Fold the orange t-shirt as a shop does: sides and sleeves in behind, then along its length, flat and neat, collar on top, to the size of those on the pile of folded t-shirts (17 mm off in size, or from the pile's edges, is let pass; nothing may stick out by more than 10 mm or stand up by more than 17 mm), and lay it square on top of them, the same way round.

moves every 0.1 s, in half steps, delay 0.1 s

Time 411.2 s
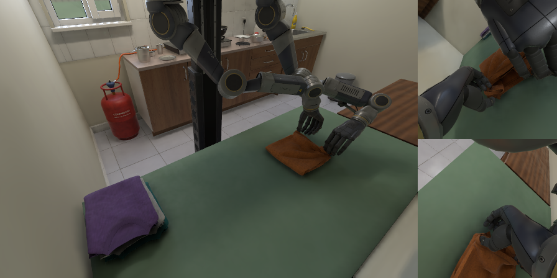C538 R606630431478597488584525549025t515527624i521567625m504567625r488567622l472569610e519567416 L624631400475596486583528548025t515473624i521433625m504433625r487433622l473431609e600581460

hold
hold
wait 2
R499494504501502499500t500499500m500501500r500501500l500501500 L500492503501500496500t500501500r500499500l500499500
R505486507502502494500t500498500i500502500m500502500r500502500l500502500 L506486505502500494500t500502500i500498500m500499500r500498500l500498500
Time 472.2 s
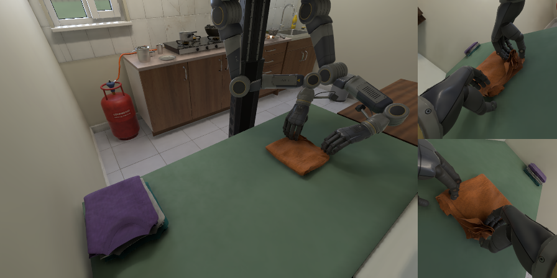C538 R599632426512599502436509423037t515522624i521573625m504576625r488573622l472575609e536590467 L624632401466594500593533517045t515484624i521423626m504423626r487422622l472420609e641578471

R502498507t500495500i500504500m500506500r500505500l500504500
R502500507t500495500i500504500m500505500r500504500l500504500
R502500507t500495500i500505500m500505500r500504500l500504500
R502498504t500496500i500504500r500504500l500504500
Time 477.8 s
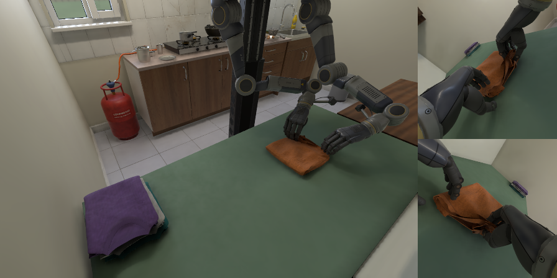C538 R599635425494598480438480424002t517544620i521561625m504561624r488560622l472561610e541588467 L624632401466594500593533517045t515484624i521423626m504423626r487422622l472420609e641578471

R494502498t502521489i499482493m501492497l500498500
R493504496t502523488i499481493m500491497r500498500l500498500
R493504496499500501500t503526485i499479491m500490496
R494502498t503527485r500498500
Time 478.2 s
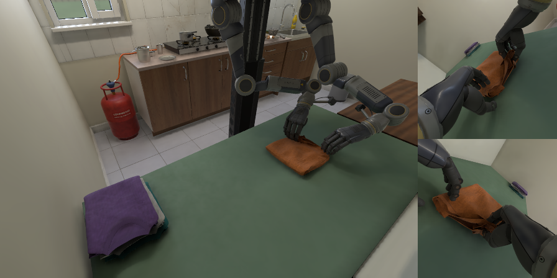C538 R598635424494597478438479425001t517544620i520561625m504560624r488557622l472559610e541588467 L624632401466594500593533517045t515484624i521423626m504423626r487422622l472420609e641578471

R494502498i500478491m500490496l500499500
R493502496499500501500t504527485
Rt504528484i500477490m501489495r500498499l500499500
Rl500499500
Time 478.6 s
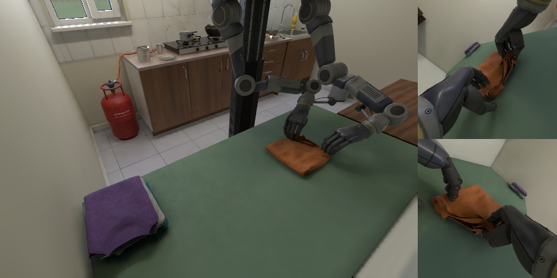C538 R598635424493597477438478425001t517544621i521561625m503559625r488556622l472557610e541588467 L624632401466594500593533517045t515484624i521423626m504423626r487422622l472420609e641578471

hold
R496504499
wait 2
R496500499
R496496499
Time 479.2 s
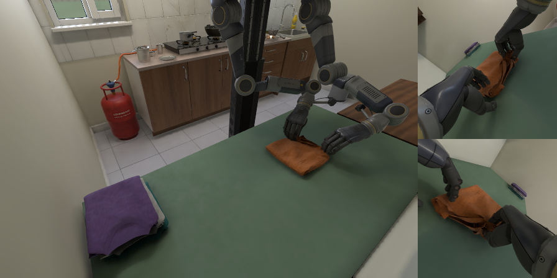C538 R598635423492597477438477425000t516545620i516561625m504559624r487555622l472556609e541588467 L624632401466594500593533517045t515484624i521423626m504423626r487422622l472420609e641578471

R497490500
R499486501499498499500
R499480501
R499476501500496497500
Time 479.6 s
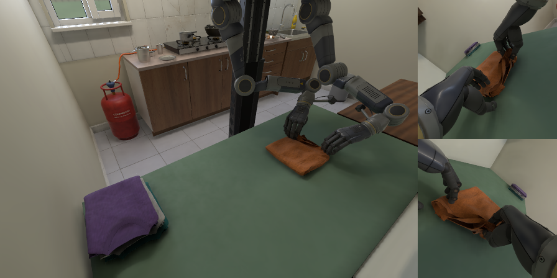C538 R597633423493597477439477424000t516545620i516561625m504559625r487555622l472556609e540588466 L624632401466594500593533517045t515484624i521423626m504423626r487422622l472420609e641578471

R500474500498494496500
R500476500497492497500
R500476500499490499500
R500476500497490497500
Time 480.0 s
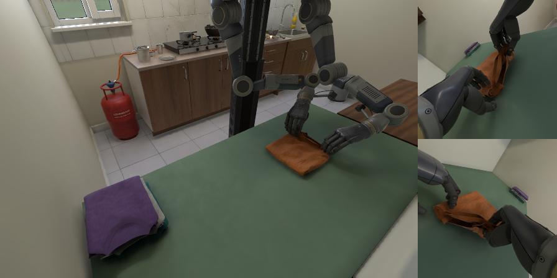C538 R598627423496597476443478421000t516545620i516561625m504559625r487555621l472556609e538589467 L624632401466594500593533517045t515484624i521423626m504423626r487422622l472420609e641578471

R501478499497492497500
R500482500500492497500
R500488500500494497500
R497492500499496499500
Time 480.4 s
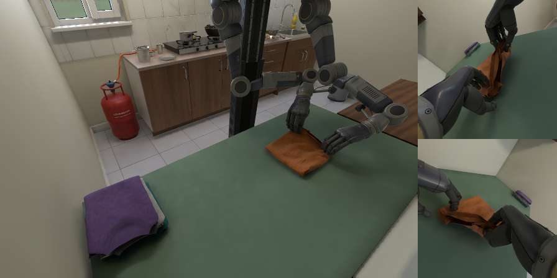C538 R598623423500597475447478418000t516545620i516561625m504559624r487555621l472556609e536590467 L624632401466594500593533517045t515484624i521423626m504423626r487422622l472420609e641578471

R499494501
hold
hold
hold
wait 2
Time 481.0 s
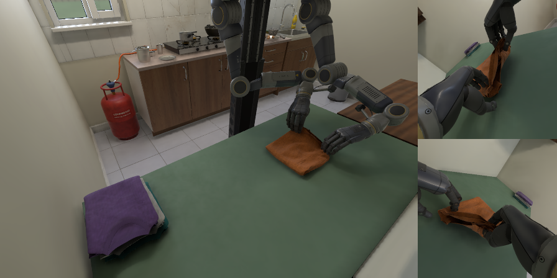C538 R599622423500597474448478417000t516545620i516561625m504559624r487555621l472556609e535590467 L624632401466594500593533517045t515484624i521423626m504423626r487422622l472420609e641578471

R497498500501500499500 L497496503500498503500t500501500i500499500m500498500r500499500l500499500
R497498500503500497500 L497496503500496503500t500503500i500497500m500497500r500497500l500497500
R497496500504500496500 L497496503500494503500t500504500i500496500m500496500r500496500l500496500
R499494499507500495500 L496494504499494504500
R499494499508500494500 L495492506499492507500t500505500i500494500m500495500r501494500l501497500
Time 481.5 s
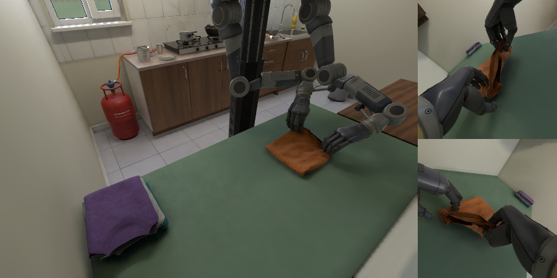C538 R599622422502597476448480417000t516545621i516561625m504559624r487555621l472556609e535590467 L624632401465594499592535520051t515486624i521420626m504420626r487420622l472417609e641579472

R499494499508500491500 L495494509499490507500t500503500i500497500m500497500r501497500l501497500
R497494500508500491500 L492494509500490506500t500506500i500494500m500494500r500494500l501496500
R497492500508500494500i504476491 L491496510499492504500t500504500i500497500m500496500r500497500l500496500
R499492499508500494500t504528484l500499500 L489498509499494504500t500505500i500495500m500495500r500495500l500498500
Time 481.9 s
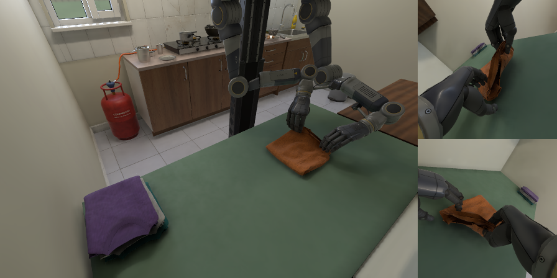C538 R599621422508598482447489416000t516545621i516561625m504559624r487555621l472556609e534590468 L623631402460592496588539526060t515491624i521415626m504415626r488415622l473413609e639582476

R499492499507500493500m501489496r500499500 L488498511500494503500t500504500i500496500m500496500r500496500l500497499
R499494499507500493500t504529483i504476490 L487498512500494500500t500504500l500497499
R499494499507500493500m501488495r500498500l501499500 L485498514499494501500t500504500i500497500m500497500r500497499l500495498
R499492499507500493500i500475489 L484500515499494501500l500497499
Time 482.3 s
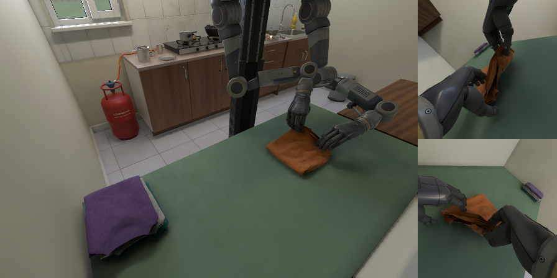C538 R599619422512598488447496415000t518544621i519561626m504559625r487554622l472556609e533590468 L621630404459591494586541530071t515496625i521410626m504410626r488409622l473408608e636585481

R499492499505500494500t500531482m500487494l500499500 L484500515499494501500t500503500i500497500m500497500r500497500l500498499
R500494500505500494500i493476490 L485498514499494501500
R500496500507498495500r500499500 L487498512
R499496499i497475489m500487494l500499500 L489500509500498503500
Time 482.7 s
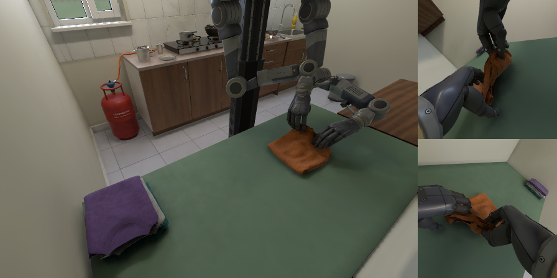C538 R599618421517598492447503415001t519544621i523561626m505559626r487553622l472555610e532591468 L618630407458590491584542534078t515500625i521407626m504407626r488406622l473407608e633589486

R500496500501500499500i501474489r500499500 L492500506l499497499
L496498504500498500500
R499498501
hold
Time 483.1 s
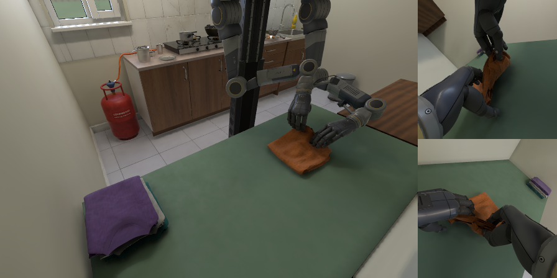C538 R600618421519598495447505415000t518544621i520561626m504558625r487552622l472554610e532590467 L616630408457590491583543535079t515501625i521406626m504406626r488405622l472405607e632590488

L499500501
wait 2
L497498500
L494498498
L490500496
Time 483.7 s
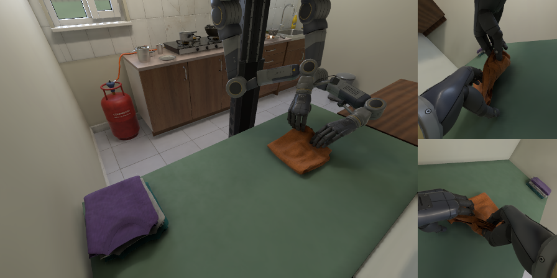C538 R600618421519598494447505415000t518544621i520561626m504558625r487552622l472554609e532590467 L616630408457590491583543535079t515501625i521406626m504406626r488405622l472404607e632590488

L488500495
L485498492
L484498491
L483500493
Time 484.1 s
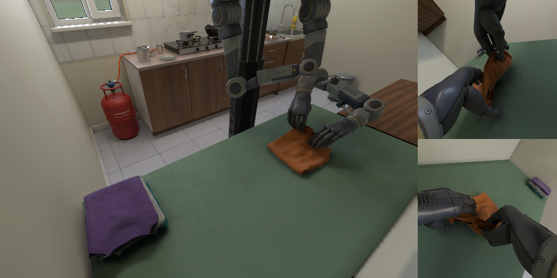C538 R600618421519598494447505415000t518544621i520561626m504558625r487552622l472554609e532590467 L614631407457590491583543535079t515501625i521406626m504406626r488405622l472404607e632589488

L484500491
L482498490
L482498490
L487500488
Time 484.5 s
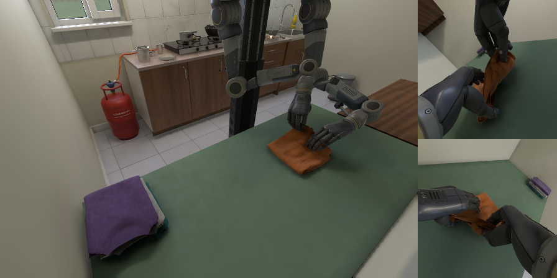C538 R600618421519598494447505415000t518544621i520561626m504558625r487552622l472554609e532590467 L610631404457590491583543535079t515501625i521406626m504406626r488405622l472404607e631589486

L489498485
L489498485
L489498485
L493498483
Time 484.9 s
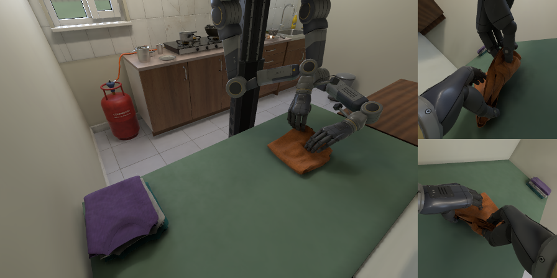C538 R600618421519598494447505415000t518544621i520561626m504558625r487552622l472554609e532590467 L608631401457590491583543535079t515501625i521406626m504406626r488405622l472404607e631588484

L496498483
L496498486
L496498489
L498498493
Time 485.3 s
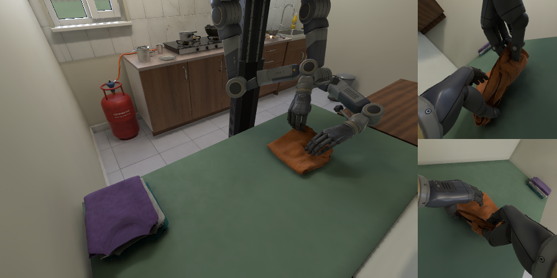C538 R600618421519598494447505415000t518544621i520561626m504558625r487552622l472554609e532590467 L607631397457590491583543535079t515501625i521406626m504406626r488405622l472404607e632586480

L500498494
hold
hold
hold
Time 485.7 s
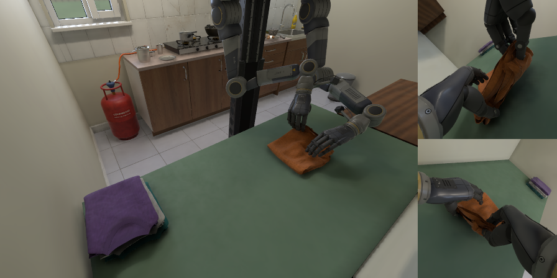C538 R600618421519598494447505415000t518544621i520561626m504558625r487552622l472554609e532590467 L607631395457590491583543535079t515501625i521406626m504406626r488405622l472404607e632585478

hold
L500500503t500498500i500499500r500505500l500504502
L503502503t501488501i500504501m500503500
L504502504t500496500i500503500m500505500
L504502504t500497499i500506499r500503500l501503501
Lt499499499i500500499m500504500
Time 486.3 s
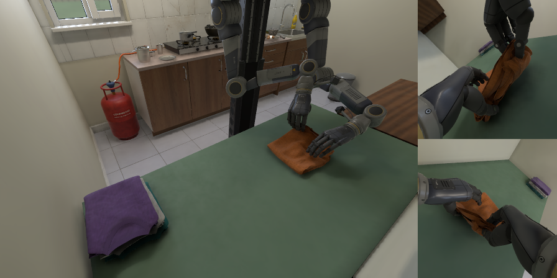C538 R600618421519598494447505415000t518544621i520561626m504558625r487552622l472554609e532590467 L608631396457590490583543535069t516494625i521409626m504410626r488410622l472408608e632585478

L502500504t500497500i500502500m500505500r500505500l500505501
L504500504i500501500m500501499r500505500l500505500
L504502504t500488500i500507500m500502499r500504500
L504502504t500498500i500502500m500504500r500503500
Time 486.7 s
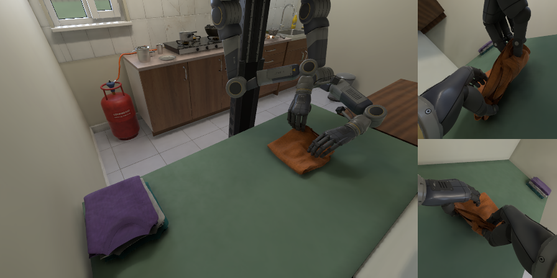C538 R600618421519598494447505415000t518544621i520561626m504558625r487552622l472554609e532590467 L609632396457590490583543535063t515492625i521412626m504414625r488416622l473415609e632585479

Lt500497500i500504500r500504500l500503500
L503500503t500499500i500504500m500505501
L504502504t500496500m500505500r500505500l500505500
L503502505i500505500m500505500
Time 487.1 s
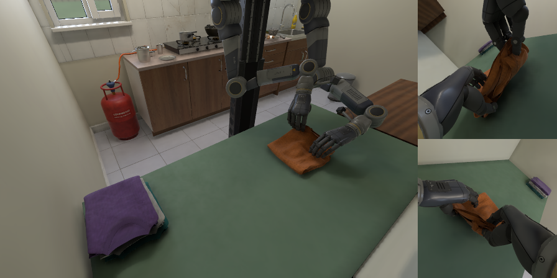C538 R600618421519598494447505415000t518544621i520561626m504558625r487552622l472554609e532590467 L610632397457590490583543535052t516486625i521418626m504419626r488420622l473418609e633585479

L503500505t499496500i500505500m500506500r500505500l500505500
L504500504t500496500i500505500
L503502503t500496500i500506500m500505500r500505500l500505500
L503502503t500496500i500506500
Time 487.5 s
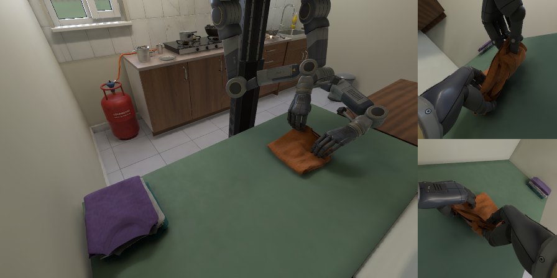C538 R600618421519598494447505415000t518544621i520561626m504558625r487552622l472554609e532590467 L611633397457590491583543535041t515481625i521424626m504426626r488425622l473423609e633585479

L502500504t500490498i500506499m500504499r500506500l500505500
L502500504t502473493i500514497m500508498r500506500l500505500
L504502504t504462484i500520493m501512496r500505500l500505500
L504502504t504468485i500519494m501512496r500504500l500505500
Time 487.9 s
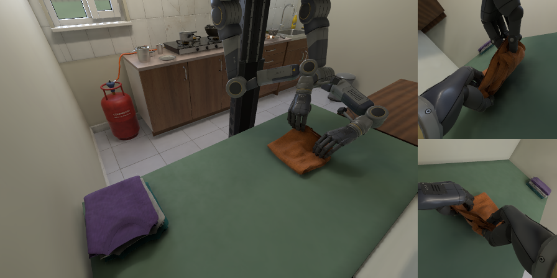C538 R600618421519598494447505415000t518544621i520561626m504558625r487552622l472554609e532590467 L612633398457590491583543535012t517462621i521437624m504433624r488432622l472430609e633585479

L503500503t502480490i499515495m500510497r500505500l500506500
L503500503t502482491m500508498
L504502504t502482491i499515495m500508498r500505500l500504500
L502502504501500496500t502485494i500514496m500508499r500504500l500504500
